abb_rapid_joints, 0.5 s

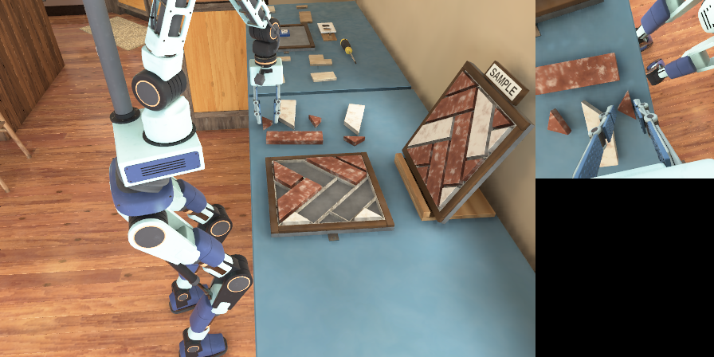R joints -136 -18 -120 136 -26 38 143, 344 63 895, 0 0 -100, -96 29 0, 40. Torso joints 321. Base. Camera -28 -1061 1609, 24 74 -63, 94 -33 -3
MoveAbsJ [-136.4,-17.8,-120.0,136.0,-25.5,37.7,142.5], vmax, fine, tool0;
g_MoveTo 40.0;
Set_torso [320.9];
Set_base [0.0,0.0,0.0];

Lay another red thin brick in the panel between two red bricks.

MoveAbsJ [-136.4,-17.9,-120.0,136.0,-25.8,37.7,142.2], vmax, fine, tool0;
g_MoveTo 22.0;
Set_base [0.0,-0.2,0.0];
